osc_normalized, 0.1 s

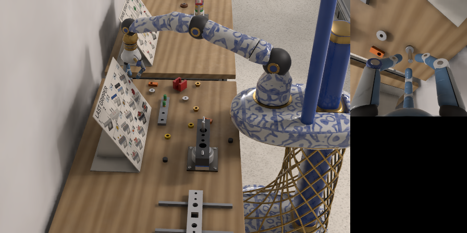R 678 -211 941, 3 -2 -100, 100 0 3, 33, tips 0 -25 147, 21 12 147, -21 12 146. Base. Camera 319 1696 2142, 7 -80 -60, -100 -7 -2

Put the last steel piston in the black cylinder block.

[0.007, -0.001, -0.046, 0.000, 0.000, 0.000, 0.67, 0.000, 0.006, 0.000, 0.000, 0.000, 0.000, 0.000, 0.000, 0.000, 0.000, 0.000, 0.000]
